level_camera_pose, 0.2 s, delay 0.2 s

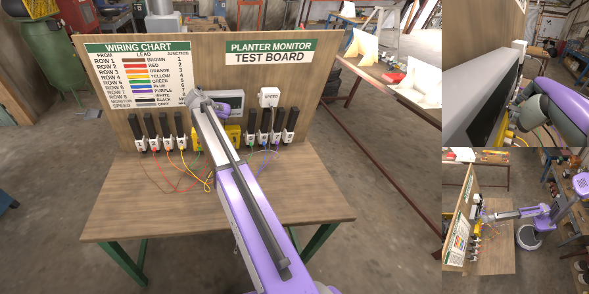R 13 553 841, 4 85 52, 100 -6 2, 0, tips 13 39 121, 16 63 122, 7 32 69, -8 28 63, -17 31 56. Base. Camera 1692, 0 67 74, 100 0 0
R503638460504585552600494502000t500500500i500500500m500500500r500500500l500500500 B500500500

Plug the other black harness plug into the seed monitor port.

R503638463494585552600507499000t509531482i507465485r499500499l501500500
